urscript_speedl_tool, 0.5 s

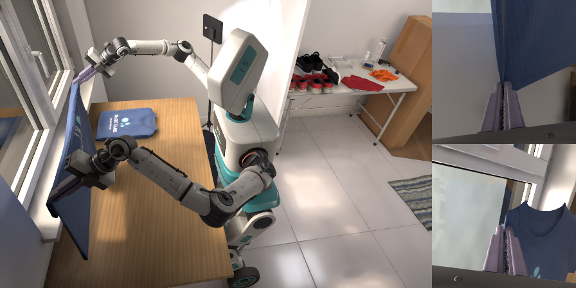R -575 690 1109, -80 57 -19, 56 82 14, 4. L -425 690 503, -79 58 -20, 56 82 13, 3. Base. Camera 1951, 3 68 73, 100 -5 0

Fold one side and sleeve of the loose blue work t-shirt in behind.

speedl(in_tool([0.000, -0.040, -0.028, 0.00, 0.00, 0.00]), a=5) # right
rq_move(253) # right
speedl(in_tool([0.000, -0.039, -0.028, 0.00, 0.00, 0.00]), a=5) # left
rq_move(254) # left
set_base([0.000, 0.000, 0.000])
